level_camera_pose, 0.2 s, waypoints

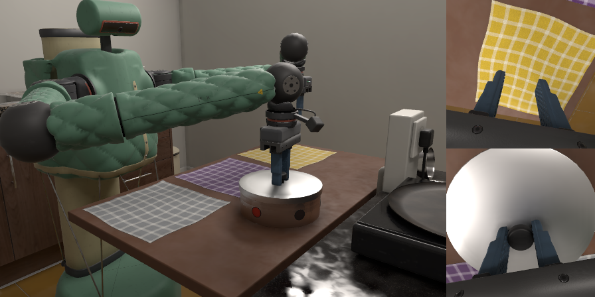R 123 284 797, 0 100 0, -54 0 -84, 29. L 219 214 1203, 0 100 0, -75 0 66, 40. Base. Camera 1146, 0 26 97, 100 2 0
R531571449500600500446500416029 L555553551500600500425500566040 B500500500

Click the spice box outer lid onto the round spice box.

R531571449500600500446500416055 L555554551500600501424499565040
